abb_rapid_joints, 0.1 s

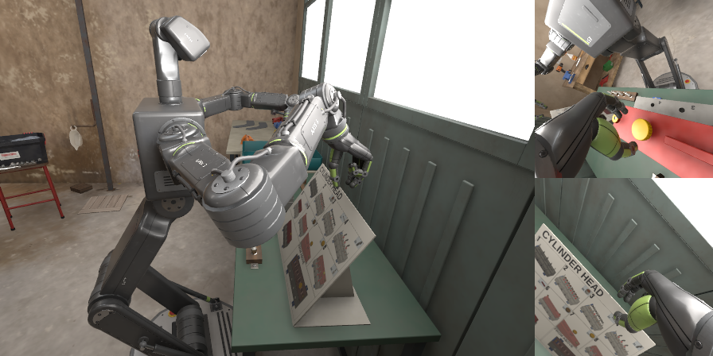R joints 103 81 -77 125 81 -83 44, 413 -326 1135, -1 0 -100, 100 1 -1, 25, tips 15 27 124, 24 67 126, 6 67 125, -10 40 66, -21 39 60. L joints 97 42 -94 86 133 -91 -104, 435 154 1047, 8 -12 -99, 83 56 0, 55, tips 15 -12 124, 24 -82 126, 6 -82 126, -10 -40 66, -21 -39 59. Torso joints 450. Base. Camera 35 -831 1403, 30 86 -40, 95 -31 3
T_ROB_R: MoveAbsJ [103.0,80.8,-77.0,125.0,80.9,-83.5,44.0], vmax, fine, tool0;
T_ROB_R: g_MoveTo 24.7;
T_ROB_R: Set_thumb [14.7,27.0,124.2];
T_ROB_R: Set_index [24.1,66.8,125.6];
T_ROB_R: Set_middle [6.1,66.6,125.4];
T_ROB_R: Set_ring [-9.9,39.9,65.9];
T_ROB_R: Set_little [-21.2,38.8,59.6];
T_ROB_L: MoveAbsJ [97.2,41.7,-94.5,86.4,132.9,-90.7,-103.8], vmax, fine, tool0;
T_ROB_L: g_MoveTo 54.7;
T_ROB_L: Set_thumb [14.9,-12.0,124.5];
T_ROB_L: Set_index [23.9,-81.7,125.5];
T_ROB_L: Set_middle [5.9,-81.8,125.6];
T_ROB_L: Set_ring [-10.1,-40.1,66.4];
T_ROB_L: Set_little [-21.5,-38.9,59.4];
Set_torso [450.1];
Set_base [0.0,0.0,0.0];

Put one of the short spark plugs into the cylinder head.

T_ROB_R: g_MoveTo 24.9;
T_ROB_R: Set_thumb [14.6,27.1,124.2];
T_ROB_R: Set_index [24.2,67.1,125.6];
T_ROB_R: Set_middle [6.1,67.1,125.5];
T_ROB_R: Set_ring [-10.0,39.9,65.7];
T_ROB_R: Set_little [-20.9,38.8,59.6];
T_ROB_L: MoveAbsJ [98.9,43.1,-96.2,88.6,133.7,-85.1,-95.4], vmax, fine, tool0;
T_ROB_L: g_MoveTo 55.2;
T_ROB_L: Set_thumb [15.4,-11.3,124.4];
T_ROB_L: Set_index [23.9,-81.9,125.5];
T_ROB_L: Set_middle [5.8,-82.3,125.6];
T_ROB_L: Set_ring [-10.1,-40.1,66.3];
T_ROB_L: Set_little [-21.3,-38.6,59.6];
Set_base [-0.1,-0.2,0.0];
